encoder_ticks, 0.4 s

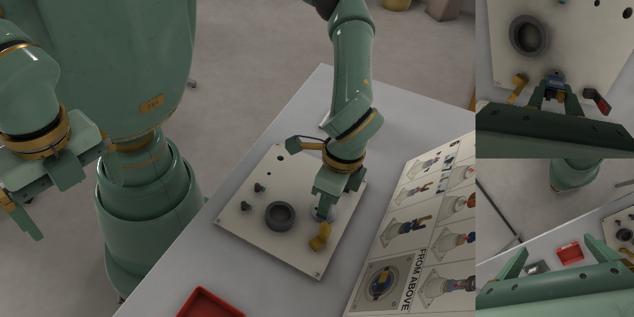R joints 111 64 -102 135 128 -105 103, 348 -250 225, 0 0 -100, 0 100 0, 110. L joints 78 22 -91 74 103 -94 96, 535 119 43, 0 0 -100, -23 97 0, 34. Torso joints 336. Base. Camera 703 -303 635, -47 48 -74, 71 70 0
3312,2779,893,3584,3505,857,3219,110,2938,2294,1016,2894,3219,983,3136,34,336,0,0,2048

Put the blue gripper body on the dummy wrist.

3312,2779,893,3584,3505,857,3219,110,2949,2299,1017,2906,3232,971,3147,0,336,0,0,2048
